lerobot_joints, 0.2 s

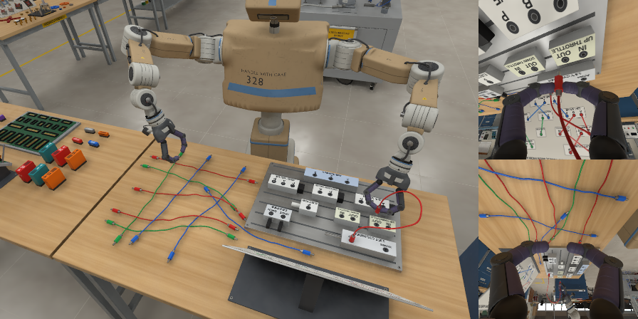R joints 123 42 -125 88 -57 36 -28, 461 -276 185, 6 37 -93, -98 18 1, 26, tips 0 -22 130, 0 20 130. L joints 98 54 -103 79 -55 6 -1, 542 386 105, 41 -22 -89, 48 88 0, 7, tips 0 13 130, 0 -11 131. Torso joints 474. Base. Camera 1176 87 871, -72 -15 -68, -17 98 -4
{"right_j1.pos": 122.8, "right_j2.pos": 41.8, "right_j3.pos": -125.4, "right_j4.pos": 87.7, "right_j5.pos": -56.6, "right_j6.pos": 35.9, "right_j7.pos": -27.8, "right_grip.pos": 20, "right_thumb_x.pos": 0.0, "right_thumb_y.pos": -21.9, "right_thumb_z.pos": 129.8, "right_index_x.pos": 0.0, "right_index_y.pos": 20.5, "right_index_z.pos": 130.2, "left_j1.pos": 97.5, "left_j2.pos": 54.2, "left_j3.pos": -103.1, "left_j4.pos": 78.7, "left_j5.pos": -54.5, "left_j6.pos": 6.4, "left_j7.pos": -1.3, "left_grip.pos": 6, "left_thumb_x.pos": 0.0, "left_thumb_y.pos": 13.0, "left_thumb_z.pos": 129.8, "left_index_x.pos": 0.0, "left_index_y.pos": -10.9, "left_index_z.pos": 130.6, "t1.pos": 474.1, "forward.pos": 0.0, "left.pos": 0.0, "turn_left.pos": 0.0}

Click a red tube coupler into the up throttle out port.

{"right_j1.pos": 123.0, "right_j2.pos": 43.3, "right_j3.pos": -126.0, "right_j4.pos": 83.7, "right_j5.pos": -65.0, "right_j6.pos": 34.3, "right_j7.pos": -36.2, "right_grip.pos": 20, "right_thumb_x.pos": 0.0, "right_thumb_y.pos": -22.4, "right_thumb_z.pos": 130.3, "right_index_x.pos": 0.0, "right_index_y.pos": 20.6, "right_index_z.pos": 130.1, "left_j1.pos": 94.9, "left_j2.pos": 52.6, "left_j3.pos": -104.7, "left_j4.pos": 74.9, "left_j5.pos": -51.4, "left_j6.pos": 5.7, "left_j7.pos": -5.0, "left_grip.pos": 0, "left_thumb_x.pos": 0.0, "left_thumb_y.pos": -2.8, "left_thumb_z.pos": 119.6, "left_index_x.pos": 0.0, "left_index_y.pos": 14.2, "left_index_z.pos": 112.4, "t1.pos": 475.8, "forward.pos": 0.1, "left.pos": 0.1, "turn_left.pos": 0.0}
